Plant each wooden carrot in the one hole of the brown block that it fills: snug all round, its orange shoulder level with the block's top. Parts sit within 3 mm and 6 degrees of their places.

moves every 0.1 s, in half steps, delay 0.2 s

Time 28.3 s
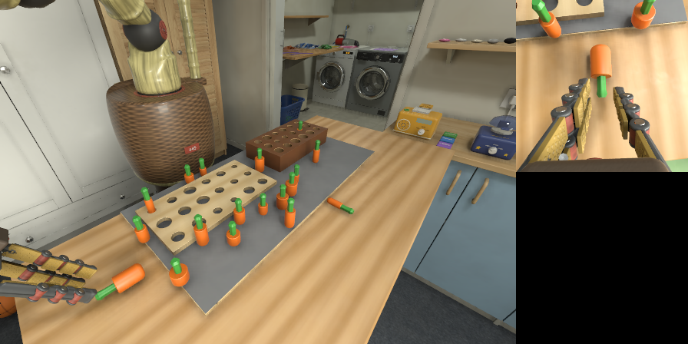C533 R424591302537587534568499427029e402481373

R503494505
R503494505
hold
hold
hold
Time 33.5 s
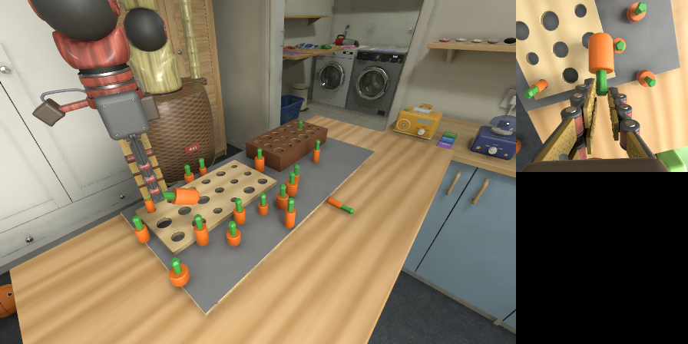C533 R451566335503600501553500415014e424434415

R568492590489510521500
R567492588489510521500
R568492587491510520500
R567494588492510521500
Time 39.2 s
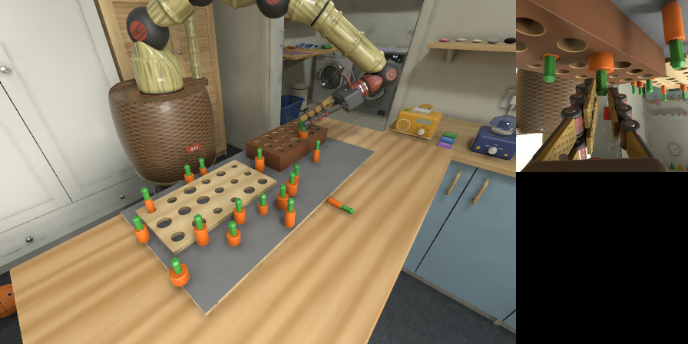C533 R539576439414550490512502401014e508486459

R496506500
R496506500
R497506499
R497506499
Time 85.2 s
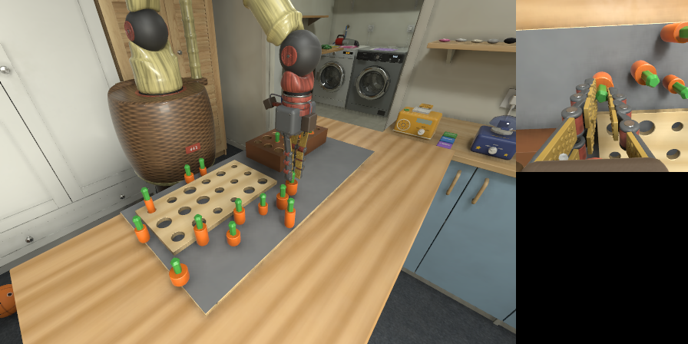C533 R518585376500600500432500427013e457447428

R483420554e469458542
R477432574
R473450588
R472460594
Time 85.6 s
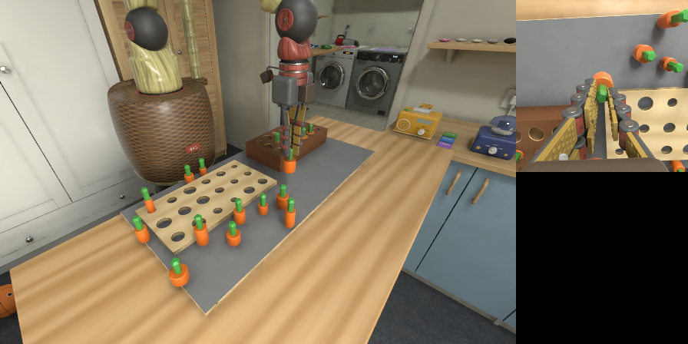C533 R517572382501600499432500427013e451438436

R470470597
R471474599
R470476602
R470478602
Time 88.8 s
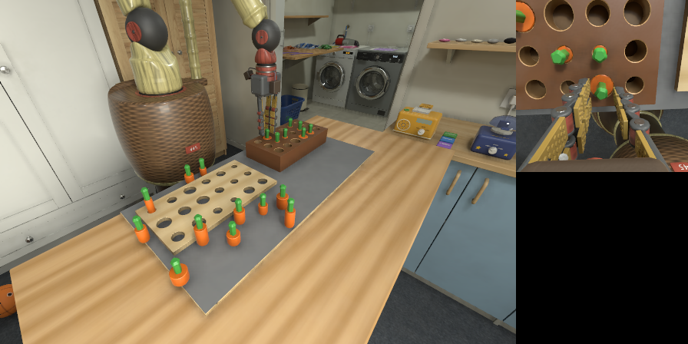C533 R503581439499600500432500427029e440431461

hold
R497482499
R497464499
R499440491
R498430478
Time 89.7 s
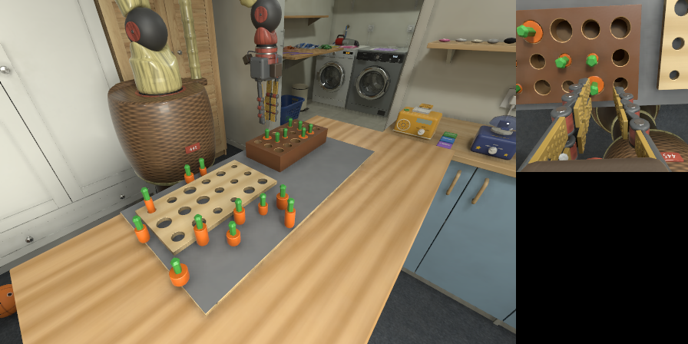C533 R504569434500600500432500427029e434426462

R511502393
R509502394
R509502394
R509502394
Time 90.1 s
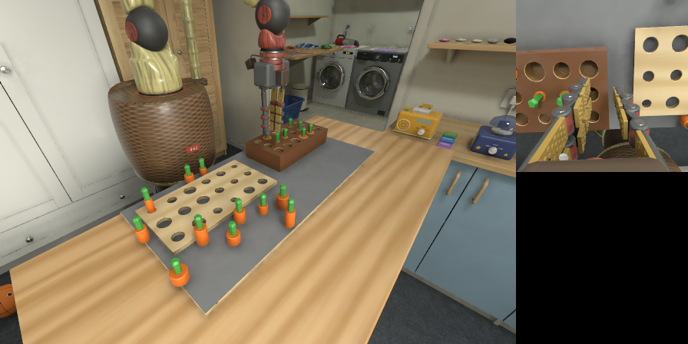C533 R506569410499600501432500427029e440429452

R510502392
R510502392
R511502393
R510504396
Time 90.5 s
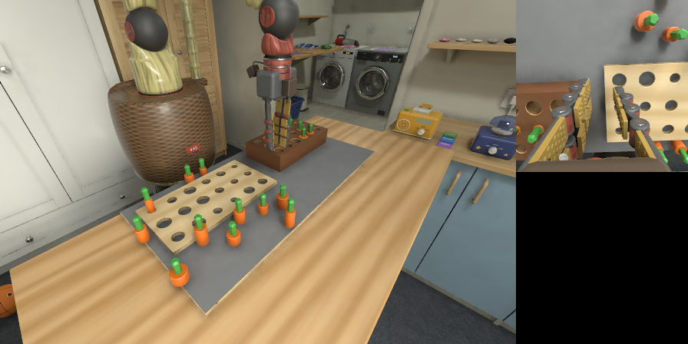C533 R508570388499600501432501427029e445433441

R508508404
R507512419
R502520450
R501522478
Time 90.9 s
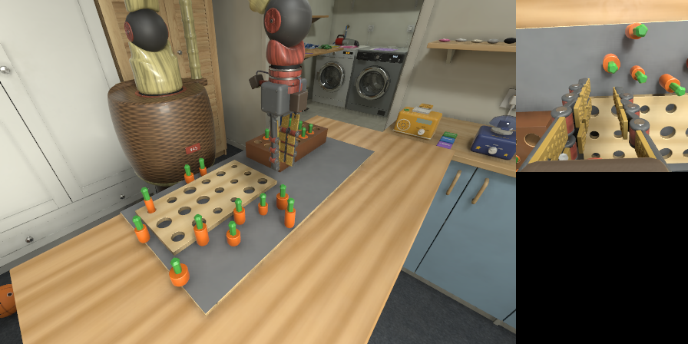C533 R510572367499600501432500427029e450440428

R498514497
hold
hold
R498498501
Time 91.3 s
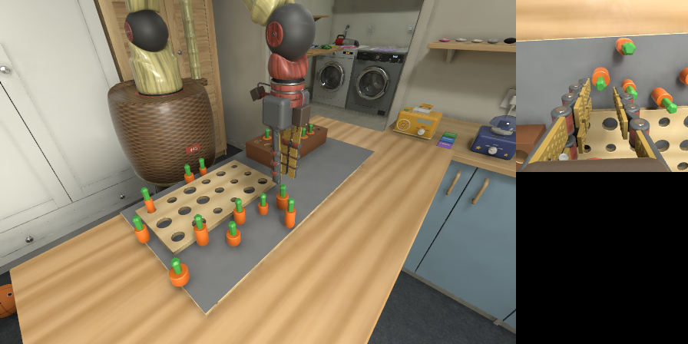C533 R511576362499600501432500427029e453444423

hold
hold
hold
R498498501
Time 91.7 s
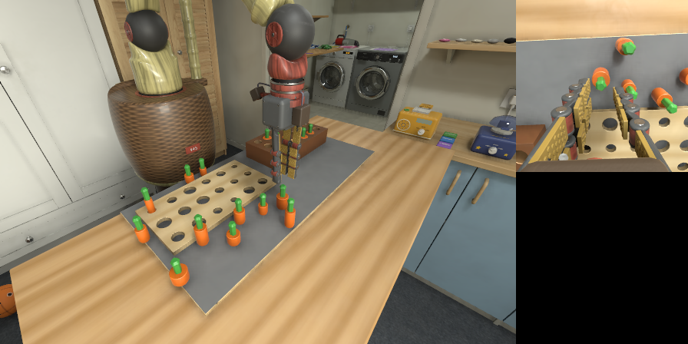C533 R511577362499600500432500427029e453444423

hold
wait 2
R498508501
R499522503
R499534503
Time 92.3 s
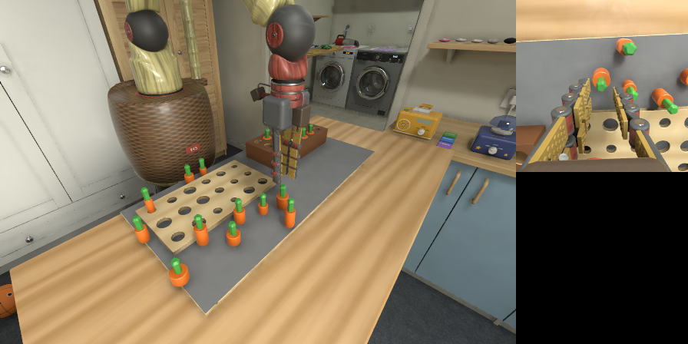C533 R511577362499600500432500427029e453444423

R498536501500500500471
R497532502
R498522501
R497510499
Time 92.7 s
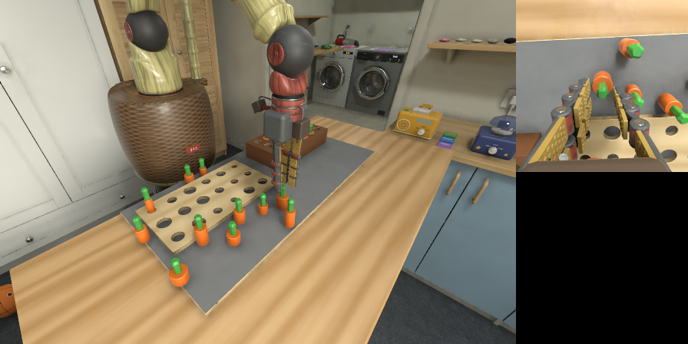C533 R511584362499600501432500427029e455447422

R497500499
Re495518503
Re495518503
hold
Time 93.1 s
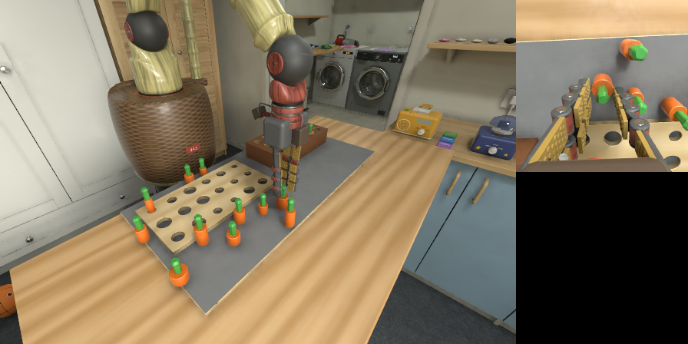C533 R511587362499600500432500427029e456449421

hold
hold
hold
R497482502
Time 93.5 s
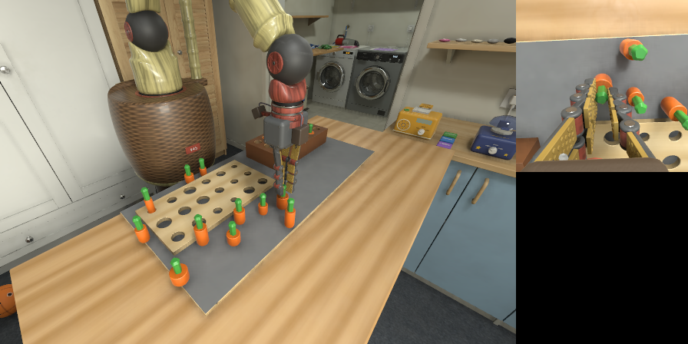C533 R511587362499600500432500427013e455450421

R499464505
R505446527
R511440554
R519444579
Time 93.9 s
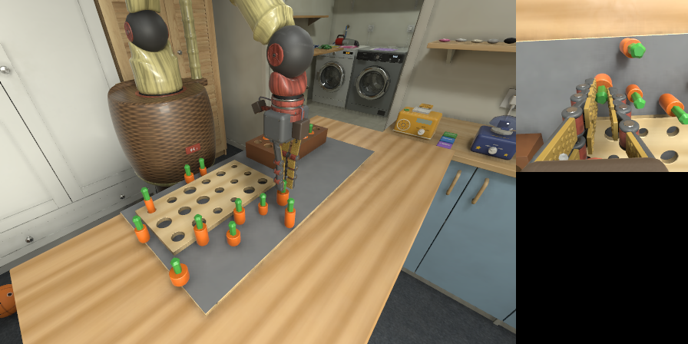C533 R512582363500600500432500427013e454448423

R525454597
R528466602
R529468604
R528470605
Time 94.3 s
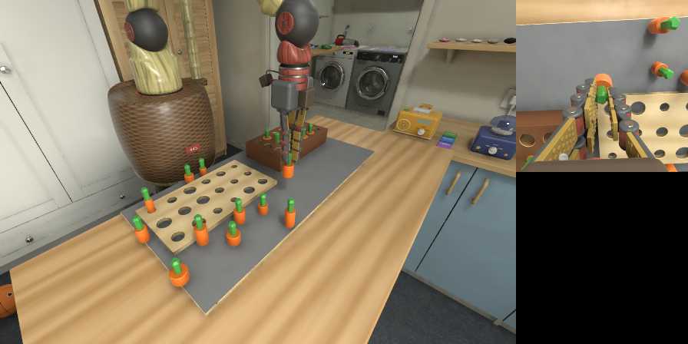C533 R517572380499600499432499427012e452440433

R528470605
R526470606
R529470606
R529470606
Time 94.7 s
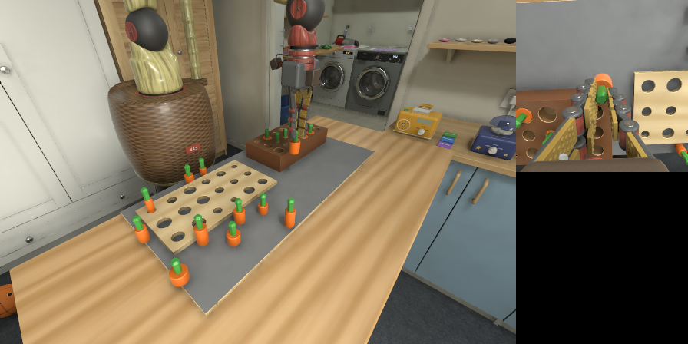C533 R524567402499600499432499427012e452434445

R528470605
R528470605
R529470606
R529472606
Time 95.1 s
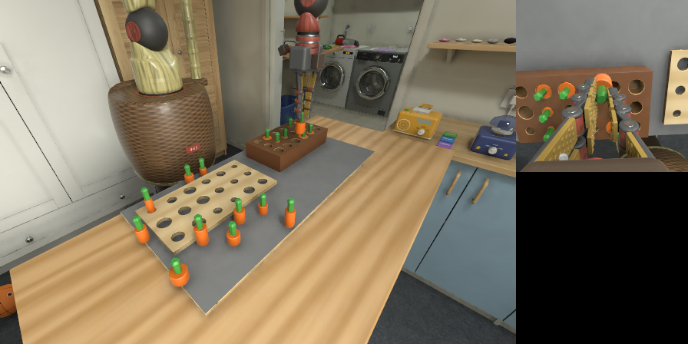C533 R531561424499600499432499427012e451430455

R529476606
R529484606
R528498605
R524526591
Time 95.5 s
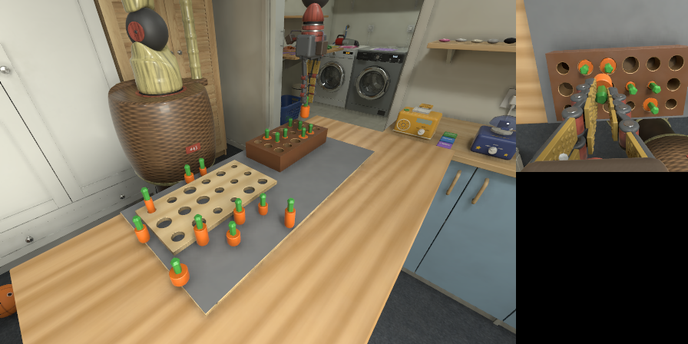C533 R538556446499600499432499427012e452428463

R519548568503500498500
R511552538
R503538512
R497518502
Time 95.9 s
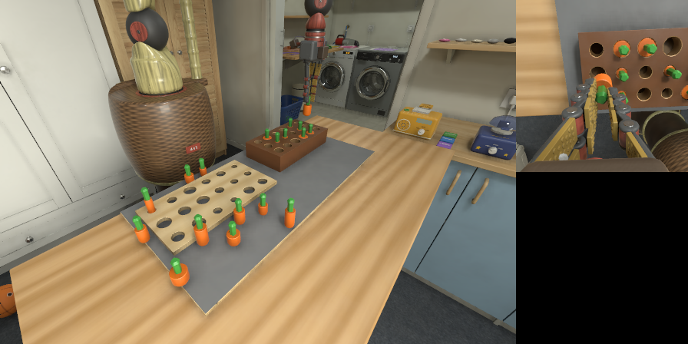C533 R543563463499600500432499427012e457431469

hold
hold
hold
R499508498
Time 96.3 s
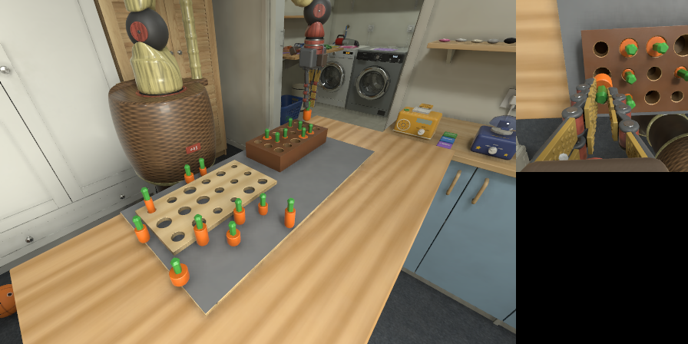C533 R543567464500600500432500427012e460433469

R501520497
R499524498
R500520500
R498516501
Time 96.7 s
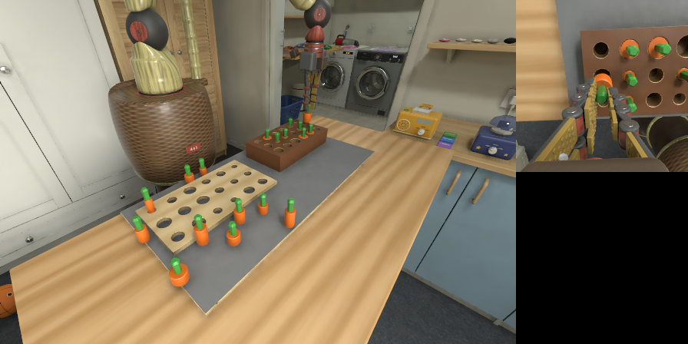C533 R544570464499600500432500427012e461434469

R496518500
R496524500
R497528499
R497530499
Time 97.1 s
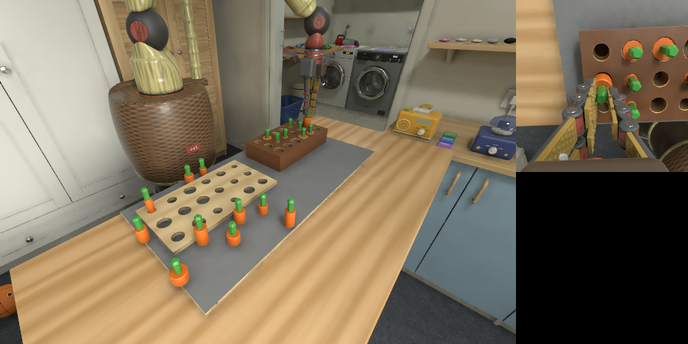C533 R544574464499600500432500427012e463436469

R497526499500500500516
R496518500
R497508499
hold
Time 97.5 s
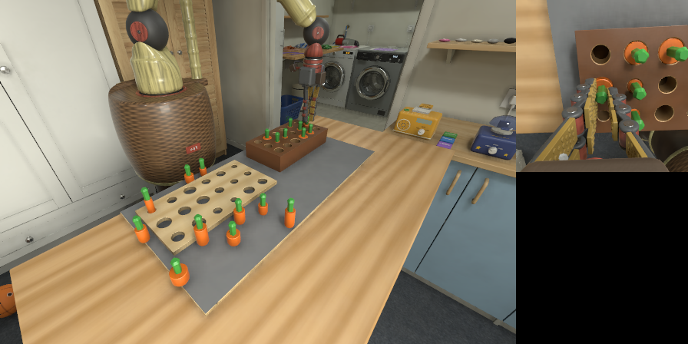C533 R544581464499600500432499427012e466440469

hold
hold
Re489520502
Re489520502
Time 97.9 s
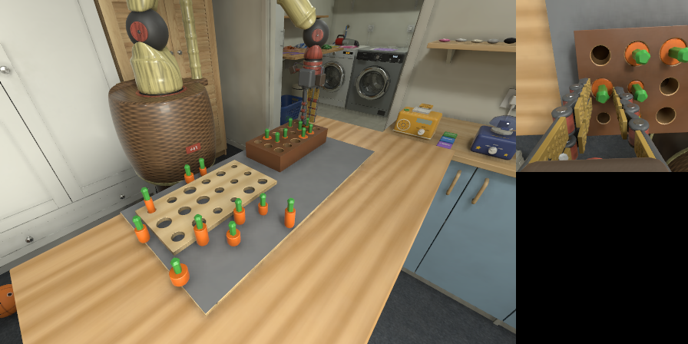C533 R544582464499600500432500427029e467440469

hold
hold
hold
R498480501
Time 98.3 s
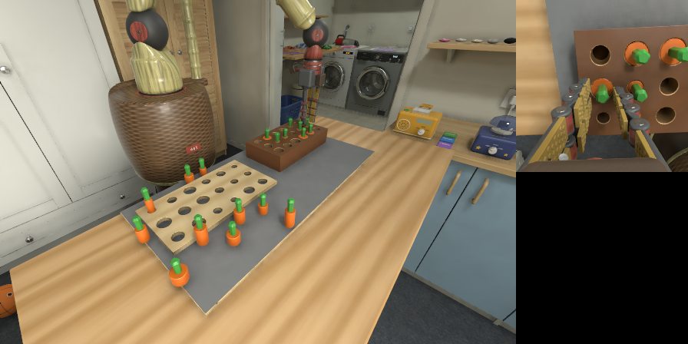C533 R544582464499600500432500427029e465442469

R495462499
R482440490
R463432478
R439450457
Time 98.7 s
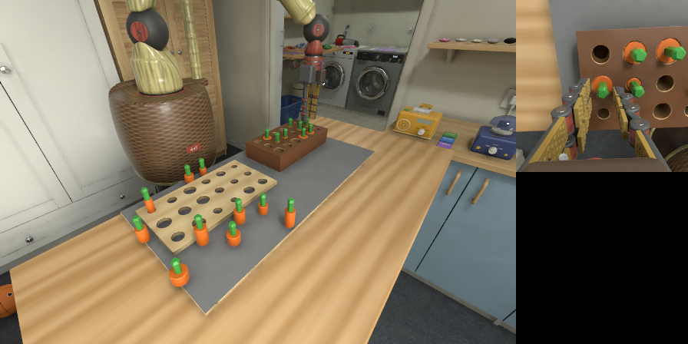C533 R543577463499600500432500427029e464440469

R418478442
R407498434
R409502433
R406504433498500501500
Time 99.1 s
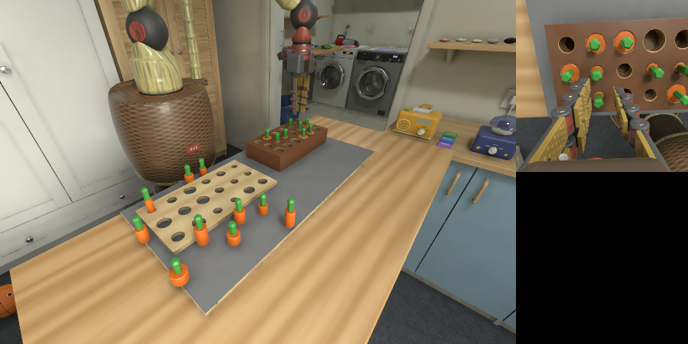C533 R530569454500600501432501427029e452432467

R406506433
R406504433
R406504433
R406504433
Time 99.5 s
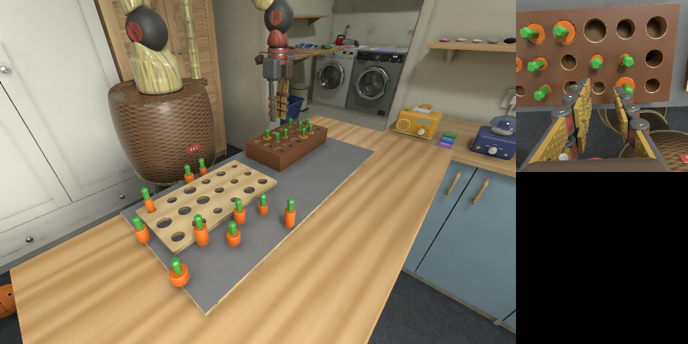C533 R511570441501600501432501427029e440428463

R406504433
R406504433
R405504431
R405504431
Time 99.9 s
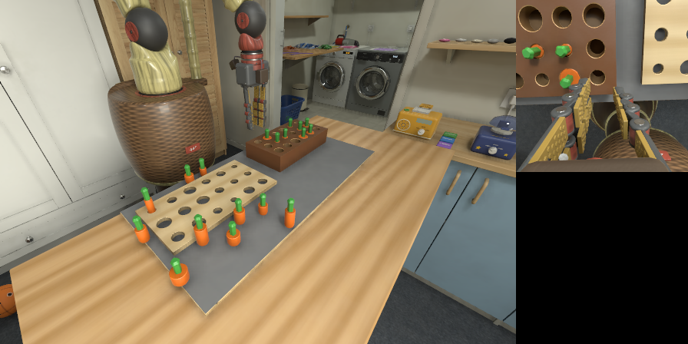C533 R491571427501600501432501427029e429425461

R406504433
R406504433
R406504433
R410508435
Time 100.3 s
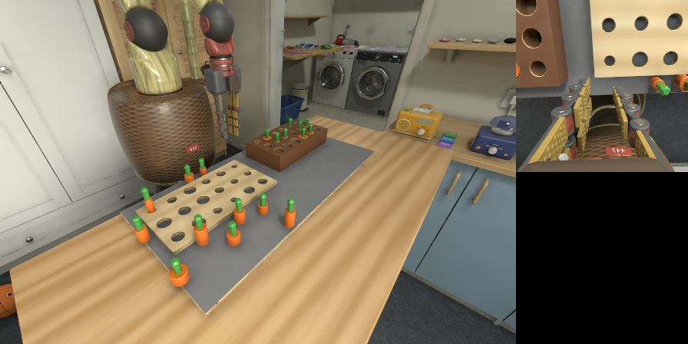C533 R472573414501600501432502427029e422424459

R419514443
R447522462
R474526480
R490518494
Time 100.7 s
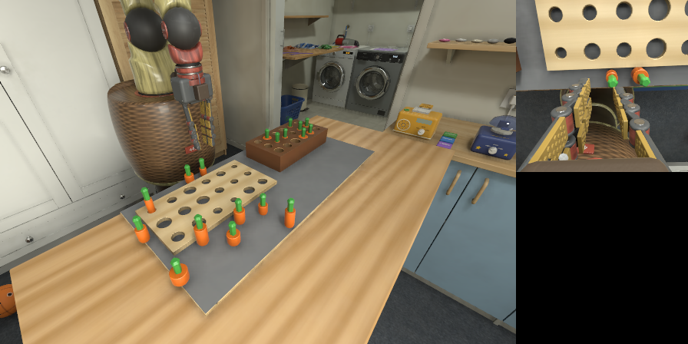C533 R454575402501600502432502427029e418424456

hold
hold
hold
R498510501
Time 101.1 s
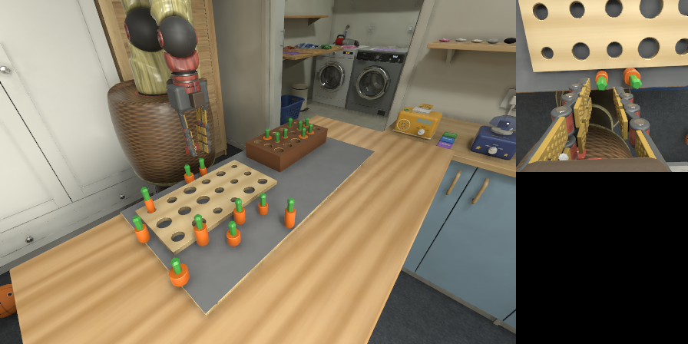C533 R453579401500600501432501427029e419425453

R500522500
R499532503
R498534501498500501471
R498530501
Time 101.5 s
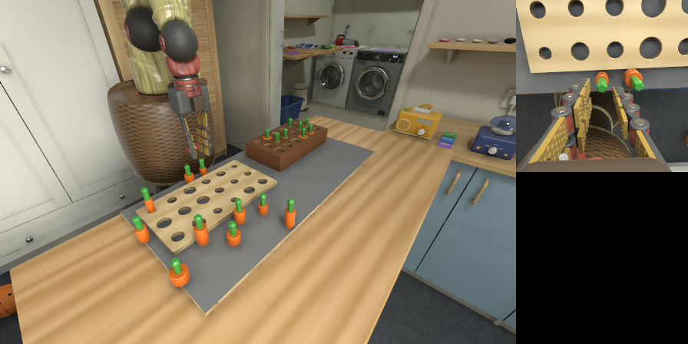C533 R453582401500600501432500427029e420426451

R498522501
R498510501
R497502502
hold
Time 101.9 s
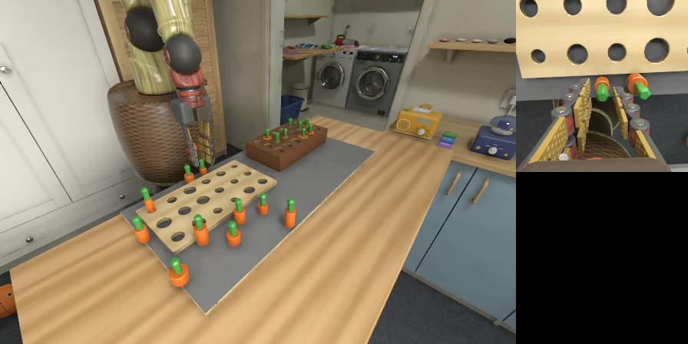C533 R453588401499600500432499427028e423430447

hold
hold
hold
R498480501
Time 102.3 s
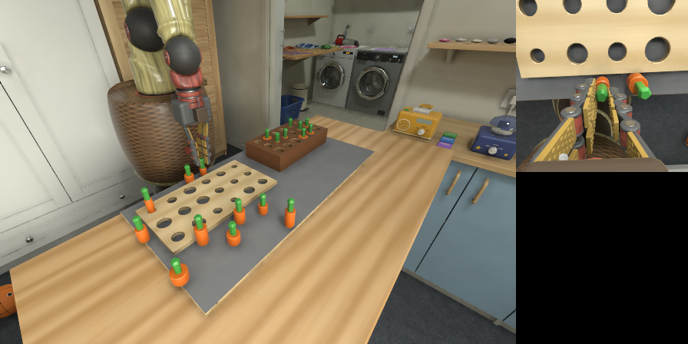C533 R453588401499600500432499427014e423430447

R502460503
R520442518
R541438538
R563444555
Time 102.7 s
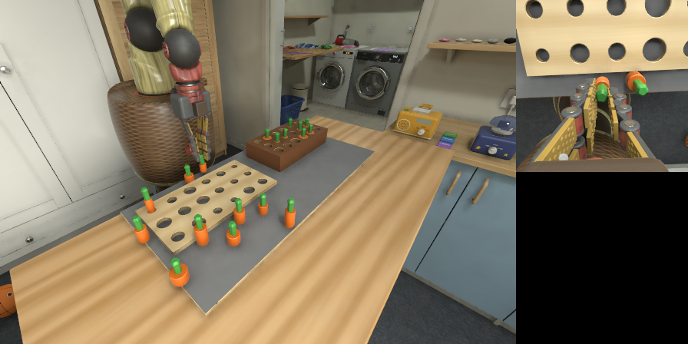C533 R453583402499600500432499427013e421428450

R579456567
R585464573503500498500
R585466573
R583466572
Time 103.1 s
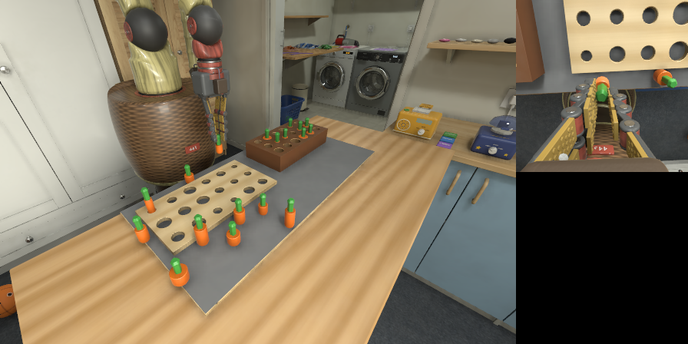C533 R466574411498600498432498427013e420423458

R584466574
R585466573
R585468573
R585470573
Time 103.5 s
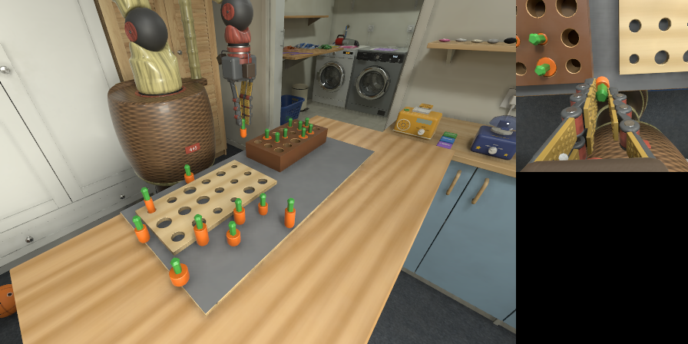C533 R486566427499600499432498427013e424420462

R583478572
R573500564
R560526553
R535538531
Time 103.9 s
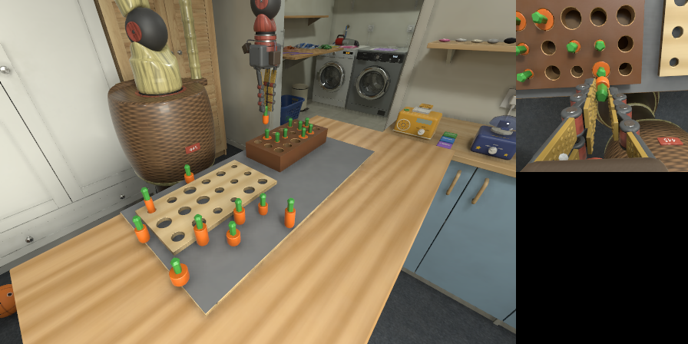C533 R505561441499600499432498427013e431420465

R512534512
R498518504
hold
R497498502
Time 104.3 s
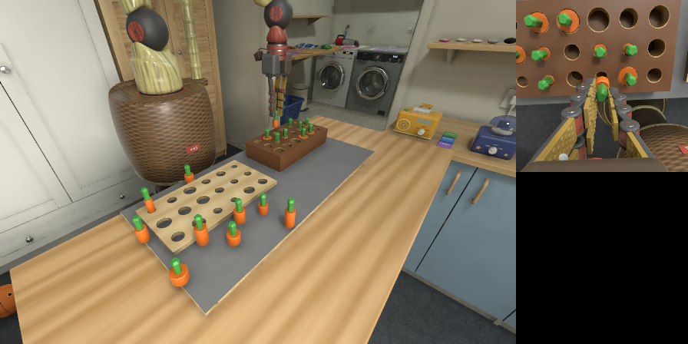C533 R512569446499600500432499427013e440424464

hold
hold
hold
R497508499
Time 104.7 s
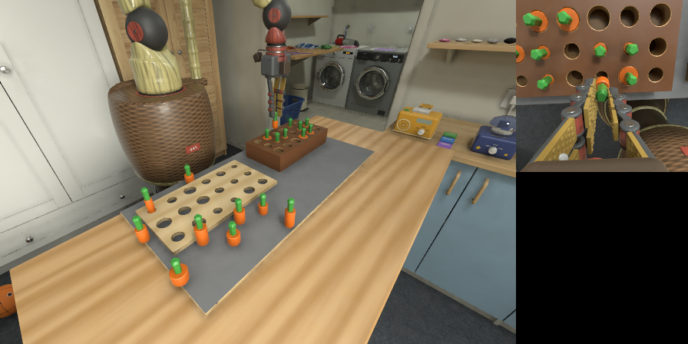C533 R511569447499600500432499427013e440424464

R498518501
R498522501
R498520501
R497520499
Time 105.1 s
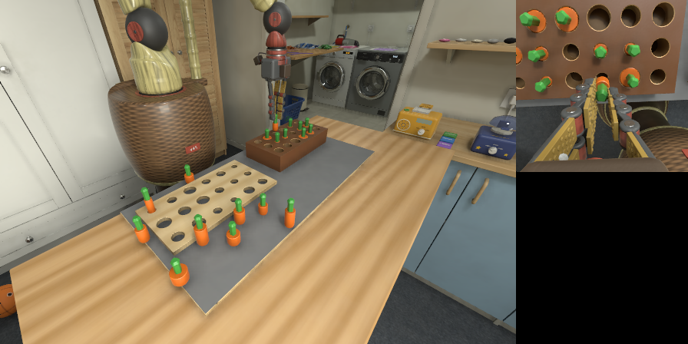C533 R512572447499600500432499427013e442425464

R497522499
R497526499
R497528499502500499515
R497522499
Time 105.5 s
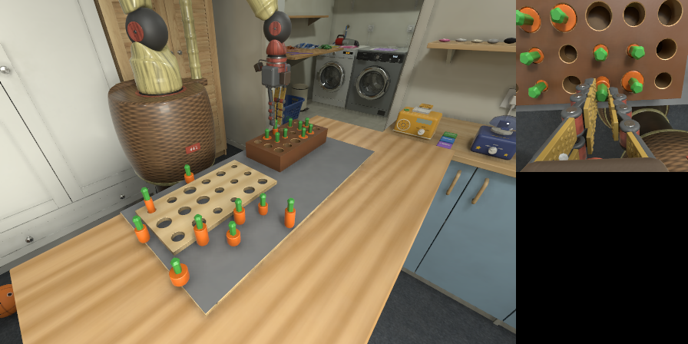C533 R511577447499600500432499427013e445428463

R496512500
hold
hold
hold
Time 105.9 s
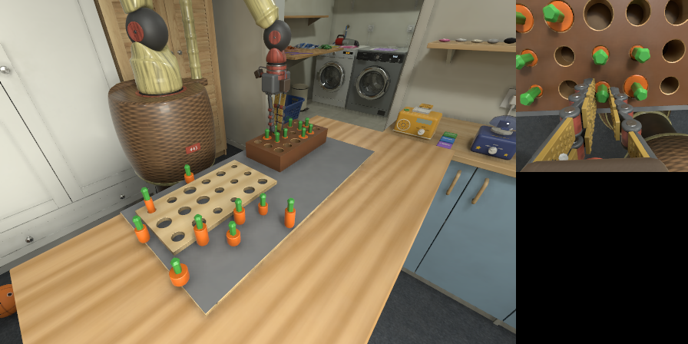C533 R511582447499600501432500427020e448430462

hold
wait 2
R497480499
R497460495
R495438475
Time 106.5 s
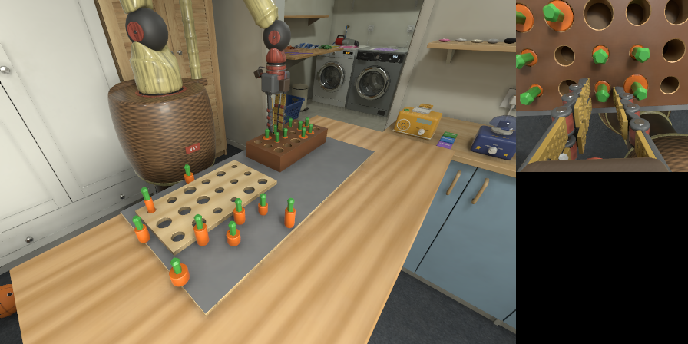C533 R511582447499600501432500427029e448430462

R489430451
R489442420
R485468397498500501500
R485490385
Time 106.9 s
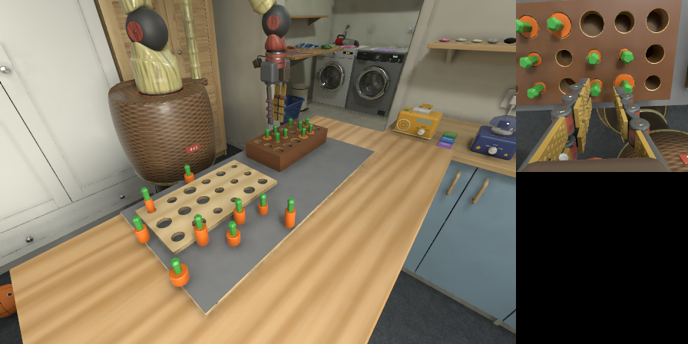C533 R511571442500600501432501427029e441425462

R485500385
R483506386
R484508384
R482510385
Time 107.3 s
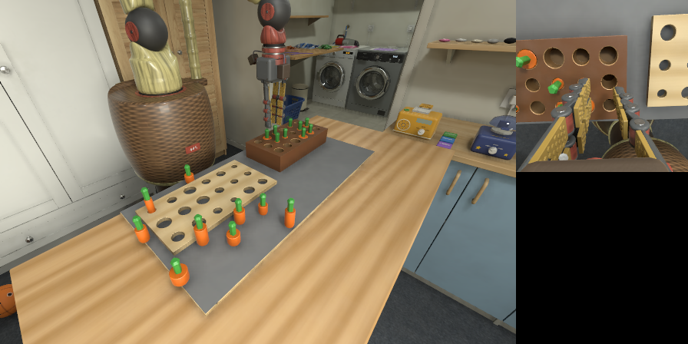C533 R508568420500600501432501427029e441425454

R482512385
R482510385
R484510384
R485512385
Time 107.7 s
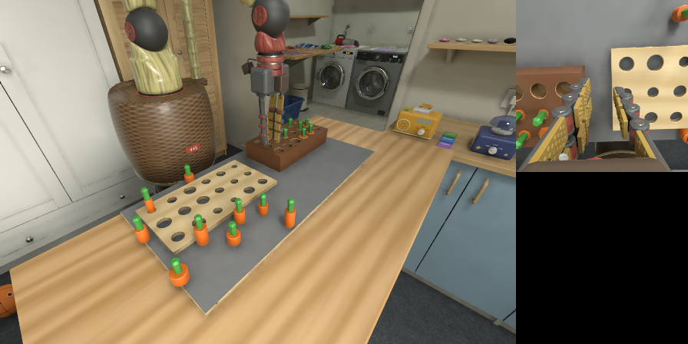C533 R504570396500600501432501427029e444428443

R483516386
R484518391
R485522402
R489524432
